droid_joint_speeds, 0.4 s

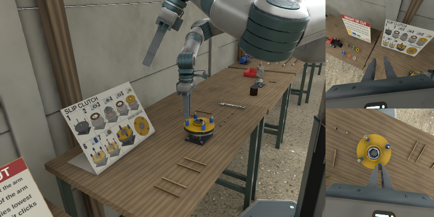R joints 75 20 -102 97 -106 75 -82, 557 -41 137, 0 0 -100, 30 95 0, 12. L joints 82 47 -64 113 -114 98 60, 674 265 466, 48 1 -88, 2 -100 0, 28. Torso joints 929. Base. Camera 544 1033 628, 11 -91 -39, -99 -10 -5

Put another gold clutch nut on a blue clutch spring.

[-0.03, -0.01, -0.01, -0.04, -0.02, -0.03, -0.02, 1.00, 0.00, 0.00, 0.00, -0.01, 0.00, 0.00, -0.01, 0.78, 0.000, 0.000, 0.000, 0.000]
